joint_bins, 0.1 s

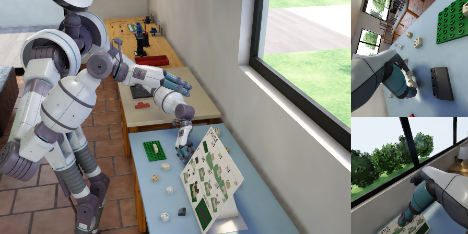R joints 19 61 32 126 -110 72 -111, 575 -440 629, 48 63 -61, 85 -52 14, 119, tips 21 -14 152, 30 130 154, 6 130 155. L joints 43 37 -58 99 72 -45 -84, 604 18 32, 50 -18 -85, 35 94 0, 36, tips 21 -19 153, 22 -97 155, 9 -54 90. Torso joints 546. Base. Camera 771 -1630 1135, -13 88 -46, 99 15 0

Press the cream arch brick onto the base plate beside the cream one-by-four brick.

128 128 128 128 128 128 128 255 128 128 128 128 128 128 128 128 128 121 133 130 141 111 131 150 45 128 126 128 128 130 127 128 128 127 128 128 128 128
